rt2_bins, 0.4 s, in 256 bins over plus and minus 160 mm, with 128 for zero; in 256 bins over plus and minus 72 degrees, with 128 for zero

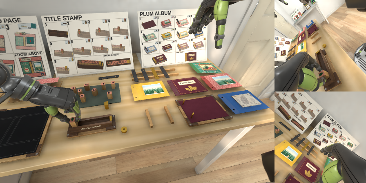R 420 -326 278, 0 0 -100, 100 0 0, 96, tips 15 -12 123, 21 106 124, 4 106 125, -13 107 122, -28 104 102. L 401 112 60, -1 -6 -100, 7 100 -6, 3, tips 15 -35 124, 16 -60 125, 7 -45 62, -10 -42 56, -22 -41 51. Base. Camera 101 -24 417, 70 -21 -68, -28 -96 0

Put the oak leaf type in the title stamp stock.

0 128 128 128 128 128 128 0 128 128 128 128 128 128 128 128 128 128 128 128 128 128 128 128 130 123 128 128 128 255 128 128 128 128 128 128 128 128 128 128 128 128 128 128 128 128 128 128
